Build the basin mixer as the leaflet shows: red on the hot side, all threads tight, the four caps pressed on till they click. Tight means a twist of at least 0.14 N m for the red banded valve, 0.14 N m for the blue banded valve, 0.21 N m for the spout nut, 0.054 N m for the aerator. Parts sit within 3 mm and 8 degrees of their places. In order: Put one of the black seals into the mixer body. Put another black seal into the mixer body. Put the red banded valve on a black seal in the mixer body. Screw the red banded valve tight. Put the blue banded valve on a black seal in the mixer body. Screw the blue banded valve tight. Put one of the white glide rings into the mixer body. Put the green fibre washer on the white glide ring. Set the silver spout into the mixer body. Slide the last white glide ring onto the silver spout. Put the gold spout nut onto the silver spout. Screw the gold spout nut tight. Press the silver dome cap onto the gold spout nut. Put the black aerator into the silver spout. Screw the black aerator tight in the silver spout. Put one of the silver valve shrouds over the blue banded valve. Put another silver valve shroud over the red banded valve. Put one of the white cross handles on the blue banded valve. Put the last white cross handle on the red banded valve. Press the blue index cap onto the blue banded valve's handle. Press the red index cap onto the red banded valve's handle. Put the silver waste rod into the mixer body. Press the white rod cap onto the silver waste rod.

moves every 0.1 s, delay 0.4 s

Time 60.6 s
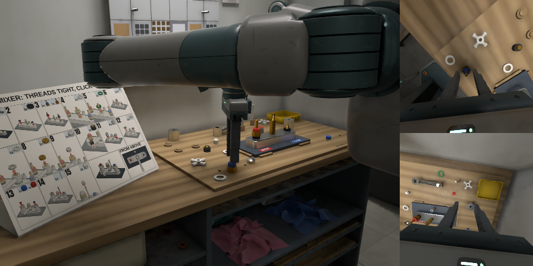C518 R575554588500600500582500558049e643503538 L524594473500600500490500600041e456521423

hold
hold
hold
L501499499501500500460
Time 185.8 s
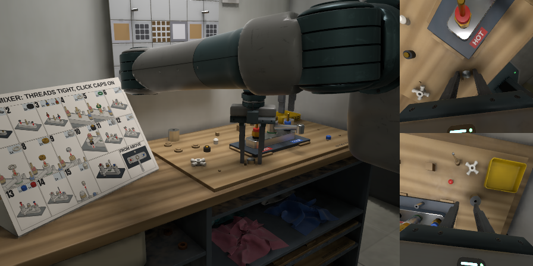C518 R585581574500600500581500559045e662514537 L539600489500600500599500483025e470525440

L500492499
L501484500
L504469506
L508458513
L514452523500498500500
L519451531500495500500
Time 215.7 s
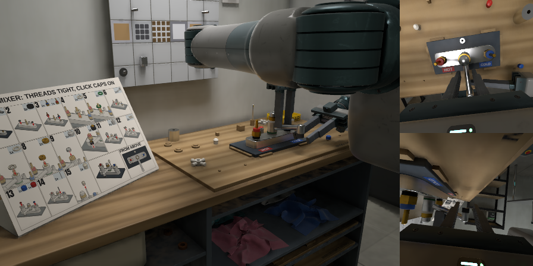C518 R582586508422536449555500416042e710533516 L569579520499600500582500558034e504512465

R514499573535465476500 L426510506510500508500
R510497576535467480500 L427514510510500507500
R504496577534469484500 L428515514509500507500
R499495578533471488500e444475518 L427515518509500507500
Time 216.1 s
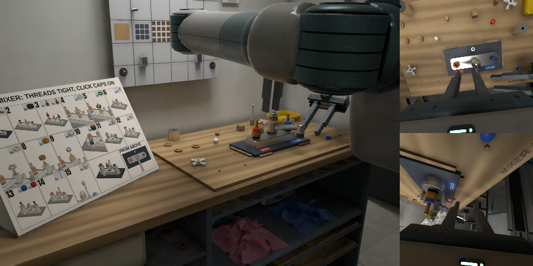C518 R591585521447561441576502435042e701526523 L555567521495600507582500558034e494503460

R494495578532472491500 L427515521509500507500
R491496577530474494500 L427514524509500506500
R490497570528476497500 L428513526508500506500
R490500560524479498500 L430513528508500506500
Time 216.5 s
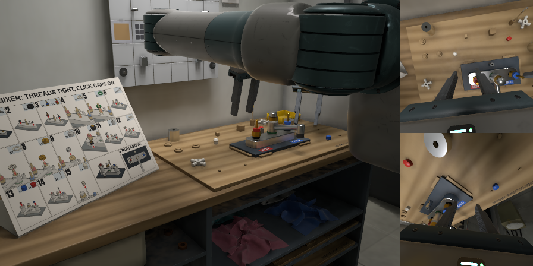C518 R595585548487591460596501471055e676515534 L529571525487597519582500557055e478505449

R492505543518485499500 L430512529508500506500
R495509527 L431512529508500506500
R497508513 L434513528508500505500
R498504505 L441515525508500505500
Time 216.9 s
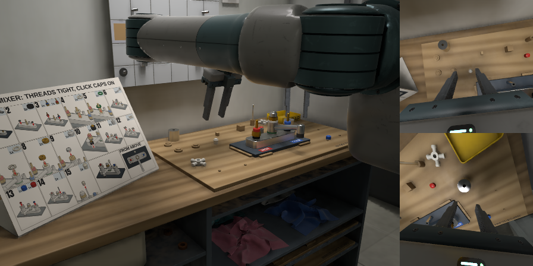C518 R593585569499599485600501496055e667511537 L509576532481595527582500557055e472508444

L456515518
L473515510
L487510505
hold
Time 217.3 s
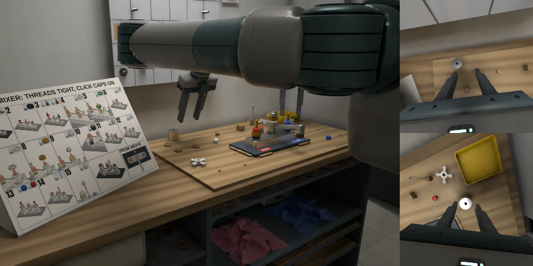C518 R591587581500600499600500508055e663512537 L487580541476591534582500557055e469511440

L499501500
L500500499
hold
hold
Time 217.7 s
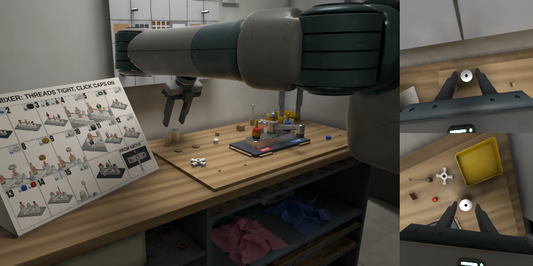C518 R590588581500600500600500509055e663512537 L475585546473589538582500557055e468515439

R499504498
R499511498
R499518498
R499522497
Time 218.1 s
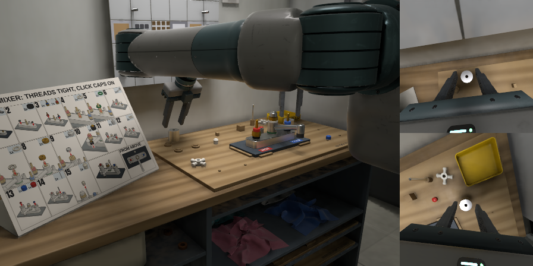C518 R590588581500600500600500509055e663512537 L475586547473588538582500557055e468515439

R500521497
R500516498
R500509499
hold
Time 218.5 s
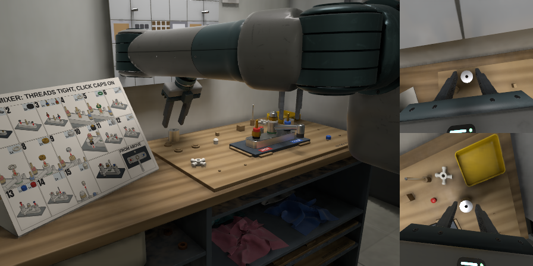C518 R590592581500600500600500509055e663514537 L475586547473588538582500557055e468515439

hold
hold
R500499499500500500460
R500499499500500500460
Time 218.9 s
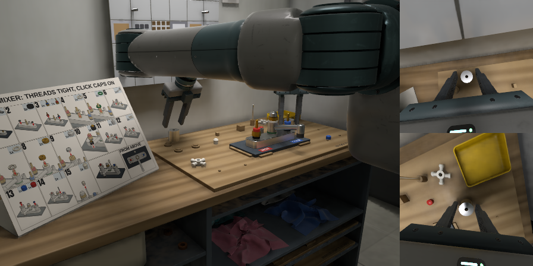C518 R590597581500600500600500509055e663516537 L475586547473588538582500557055e468515439

R500499498500500500460
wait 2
R500498499500500500460
R500498499500500500490
R500498499500500500490
R500498499500500500490
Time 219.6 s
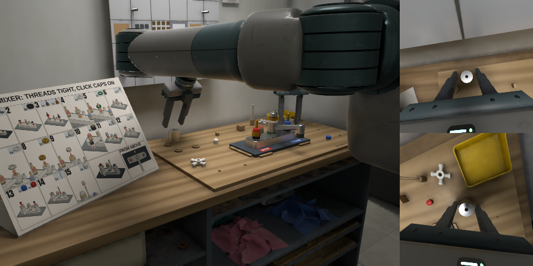C518 R590597581500600500600500509038e663517537 L475586547473588538582500557055e468515439

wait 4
R499491498
R499483495
R496471487500499500500
R494463478500496500500
R490459468500490500500
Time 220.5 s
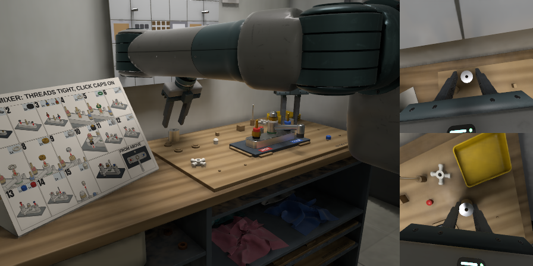C518 R590597581500600500600500509038e662516537 L475586547473588538582500557055e468515439

R488461460500484500500e504480499
R486463452500479500500
R485465446499477500500
R483466442499477500500
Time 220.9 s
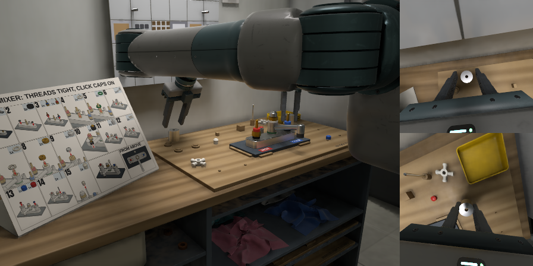C518 R589588577500600500599500511038e665512537 L475586547473588538582500557055e468515439

R483467440499477500500
R484471444499478499500
R486478450499480499500
R490489464499486499500
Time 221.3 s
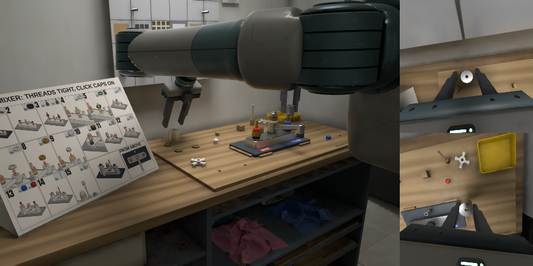C518 R584577562500600501594500533038e666506537 L475586547473588538582500557055e468515439

R493500476
R496504487
hold
hold
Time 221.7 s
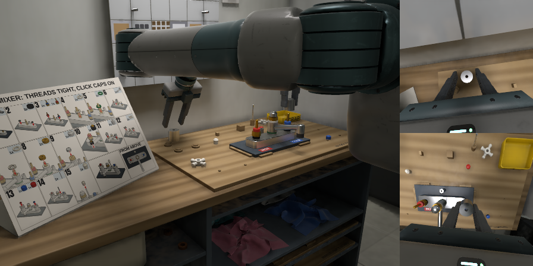C518 R580568545500600501584500554038e664502537 L475586547473588538582500557055e468515439

R500499498500500501500
hold
hold
hold
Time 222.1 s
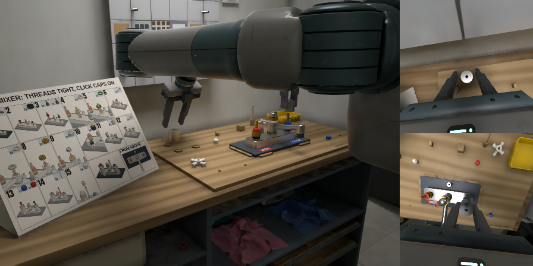C518 R578569541501600500582500558038e663503537 L475586547473588538582500557055e468515440

hold
hold
R500501498 L500504499
R501504498 L500510498
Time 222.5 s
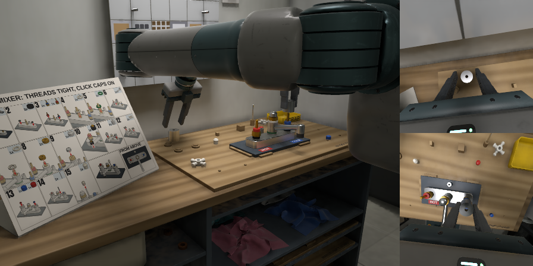C518 R578569541500600500582500558038e664503537 L475586547473588538582500557055e468515439

R501507498 L500519498
R500510498 L499523499
R500514499 L499522499
R500517499 L500516499
R500519499e496509501 L500509498
R500520498501500500500e497508500 L500504498
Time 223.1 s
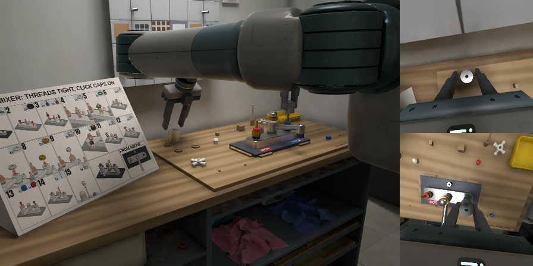C518 R579571541500600500582500558038e664504537 L475589547473588538582500557055e468517440

R500520498
R500520499
R500518499
R500517499
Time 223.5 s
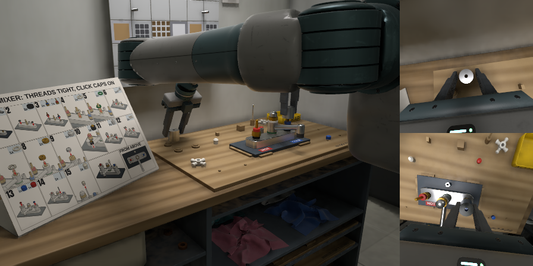C518 R579576541500600500582500558038e664506537 L475595547473588538582500557055e469520440

R500515498
R500511499
hold
hold
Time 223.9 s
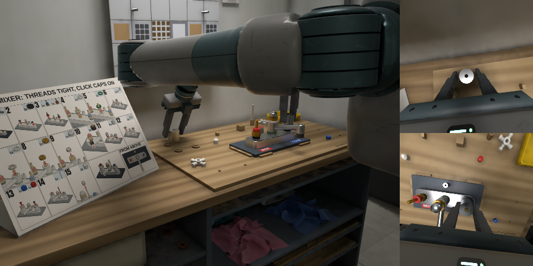C518 R578583541500600500582500558038e663509537 L475595547473588538582500557055e469521440

hold
hold
R500500499500500500517
hold
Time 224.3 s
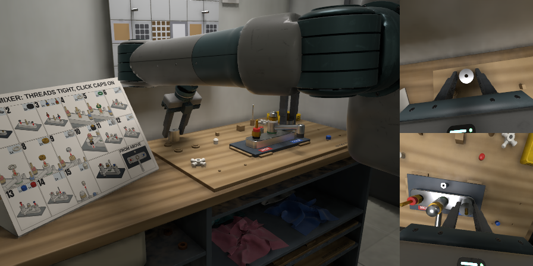C518 R578587541500600500582500558038e663511537 L475595547473588538582500557055e469521440

hold
hold
L500499499500500500460
R500498498 L500499499500500500460
L500499499500500500460
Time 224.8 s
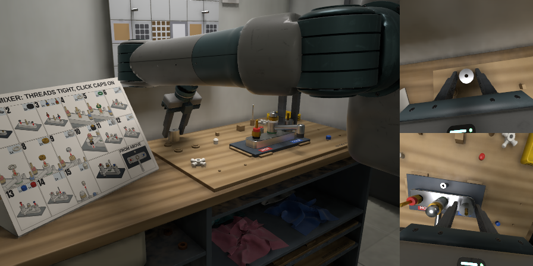C518 R578587541500600500582500558055e663511537 L475595547473588538582500557055e469521440

L500499499501500500490
L500499499501500500490
R500499499 L500499498500500500490
hold
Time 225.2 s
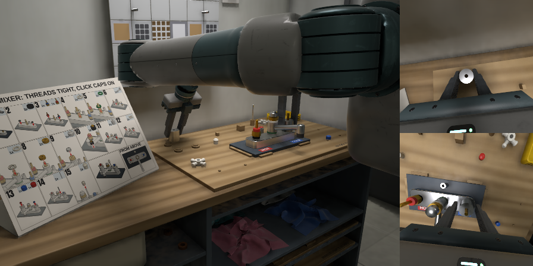C518 R578587541500600500582500558055e663511537 L475595547473588538582500557040e469521440

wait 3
L500499499
hold
hold
R500492499 L502492498
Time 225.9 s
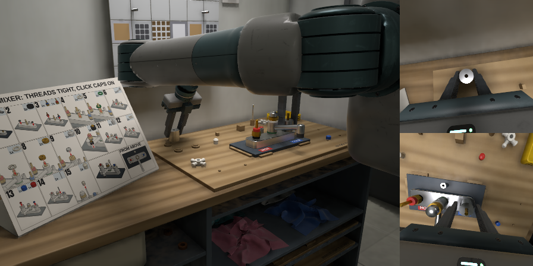C518 R578587541500600500582500558055e663511537 L475595547473588538582500557040e469521440

R500483500 L507485496501501500500
R501469504500503500500 L522476491501504500500
R502461510500509500500 L538471485500508500500
R504469522500524500500 L552470481500511500500
R505486534500538500500 L560472478500513500500
R503502547500544500500 L563474477499514500500
R498512556500544500500e485506502 L564475476499514500500
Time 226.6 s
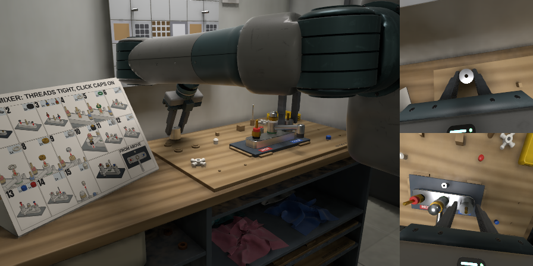C518 R578583541500600500582500557055e664510537 L477592546473588539583500556040e468519439

R493516560500542500500e475506503 L565475475499514500500
R489517562501540500500 L565475475500513499500
R486516563501537500500 L566475475499513499500
R483514563502535500500 L566475475499514499500
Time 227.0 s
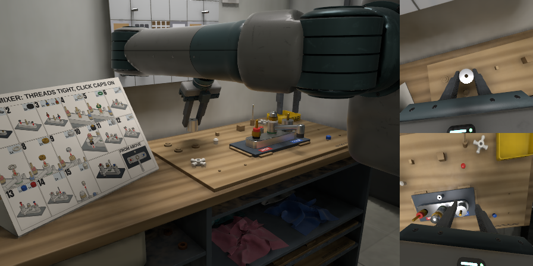C518 R580577551500600500596500527055e664507537 L495583540478588543589500545040e466514438

R482514562502532500500 L565475475499514500500
R481513560502530500500 L563476475500514500500
R482513555502527500500 L560479476500513500500
R484514547502523500500 L556484478500512500500
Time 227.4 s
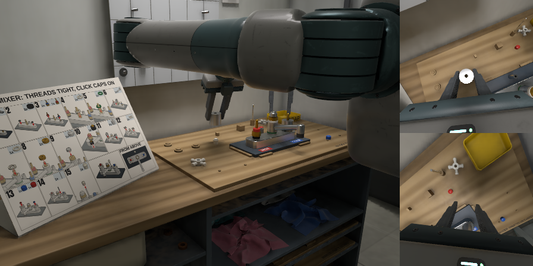C518 R577582571500600499598500482055e655509538 L515575533485588545595500532040e468509439

R489515533502516500500 L543493483500509499500
R493514519 L528501489
R497511508 L514504493
L506503496500501500500
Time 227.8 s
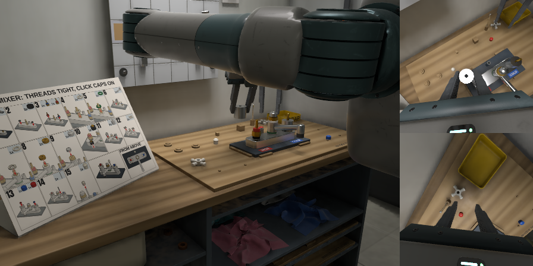C518 R571587591500600499586499450055e637513538 L536568525491588547599501517040e473504444

hold
R500499499
hold
hold
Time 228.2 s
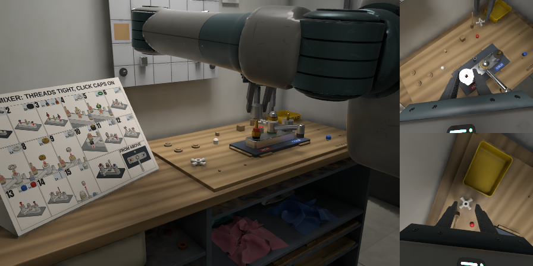C518 R568592599500600499579500438055e624516535 L547567521496588547600500509040e476503447

hold
hold
hold
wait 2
R500498497
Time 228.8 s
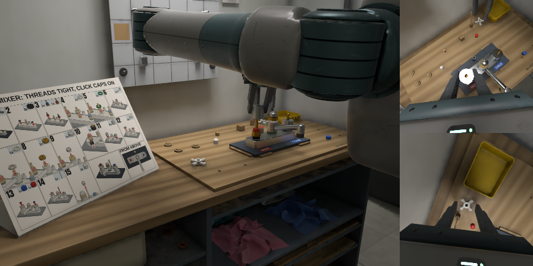C518 R568592600500600500579500438055e624517535 L547568521496588547600500509040e477504447

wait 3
R500502497 L500501500
R500507496500499500500 L500504500
R500514496 L500507500
R500517496 L500510500
R500517497500499500500 L500514499
R500513497 L500517499
R500507498 L500519499
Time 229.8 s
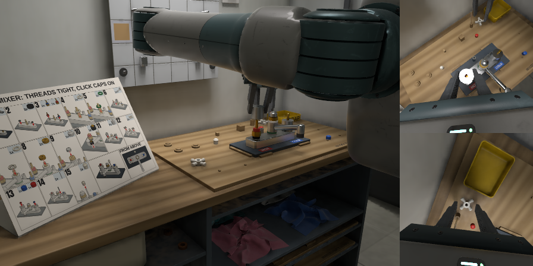C518 R567594599500600500579500439055e624518535 L547568521496588547600500509040e477504448

L500520499
R500500498 L500521498
L500521498
L500519498
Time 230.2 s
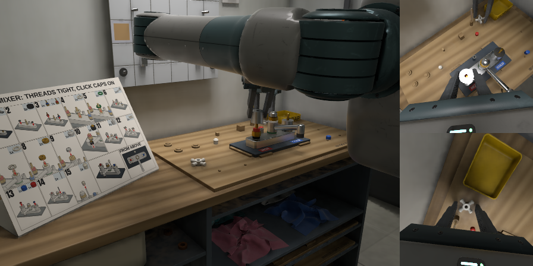C518 R567599599500600500579500439055e624520535 L547572522496588547600500509040e477507448

L500518498
L500515498
L500511499
hold
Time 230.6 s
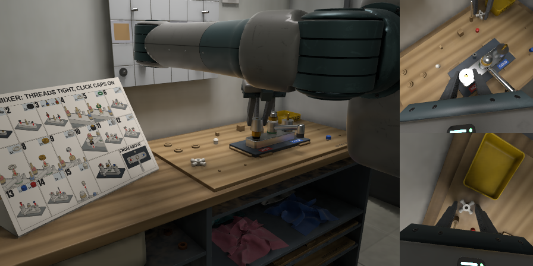C518 R567600599500600500580500439055e623521535 L547580522496588547600500509040e477512448

hold
hold
hold
L500500498500500500515
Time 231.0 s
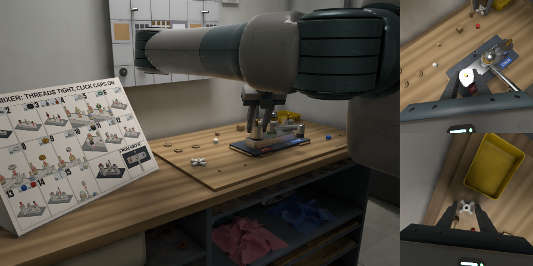C518 R567600599500600500580500439055e623521535 L547585522496588547600500509040e477515448

hold
hold
hold
R501498497500500500460
R501498498500500500460
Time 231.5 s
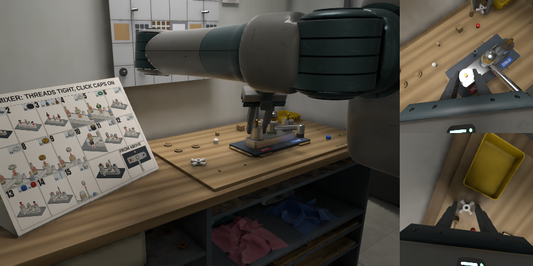C518 R567600599500600500580500439055e623521535 L547586522496588547600500509055e477515448

R501498498500500500460
R500499498500500500490
R500499497500500500490
R500499498501500500490
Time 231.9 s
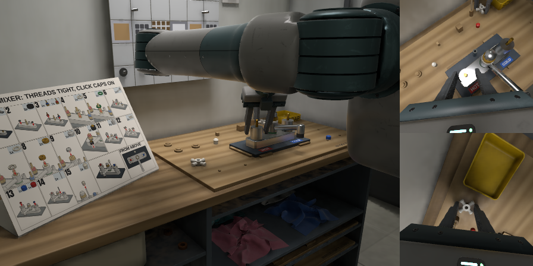C518 R567600599500600500580500439041e623521535 L547586522496588547600500509055e477516448

hold
hold
hold
hold
hold
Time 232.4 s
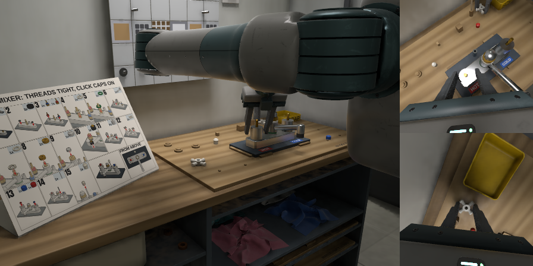C518 R567600599500600500580500439041e624521535 L547586522496588547600500509055e477515448

hold
R501492496 L499491499
R501485492 L499483498
R503476481500496500500 L496472493
R506471468499493500500 L494465487499499500500
R509469455499489500500 L489468478496495499500
R510469445499487500500 L484477470493489499500
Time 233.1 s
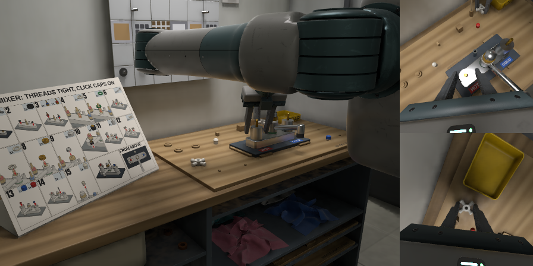C518 R567599599500600501580501439041e625520535 L547584522496588547600500509055e477514448

R511469440499486500500 L479491461490484498500
R512469437499486500500 L473502454488481498512
R512469436499486499500 L467511451487479497500
R512470435499485499500e530484499 L462515452487479496500
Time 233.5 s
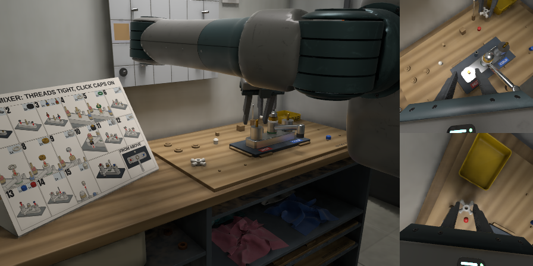C518 R569590587500600501585501448041e640514538 L544574516494590544599500513055e474507446

R512470435499485499500e526483498 L458517456488479495500
R512470436498485499500e524482497 L456517462488480495500
R512473439498486499500e520486497 L455517468488480494500
R511478443498486499500 L454515474489480494500
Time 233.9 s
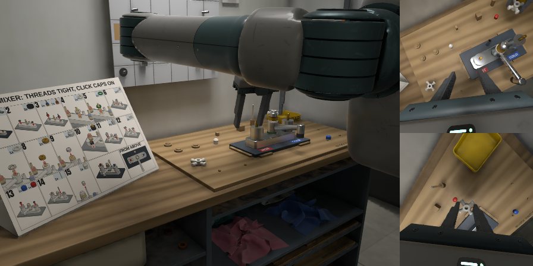C518 R573580568500600501592501462041e654508538 L535576502489595530594500535067e468507440

R508487456499489500500 L452515479489479493500
R505498470 L449516482490479492500
R503503483 L450517486490480492500
L454517489492482492500
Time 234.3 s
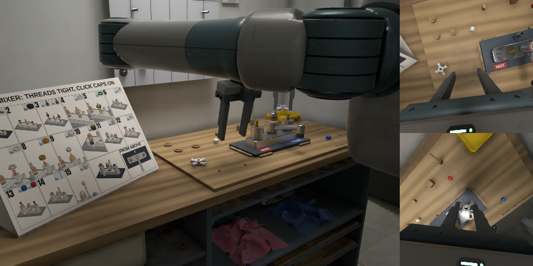C518 R577572548500600501597500477041e662503537 L521582491491598516584499555067e460511429

L465518492494487494500
L477517494497492497500
L488513496
hold
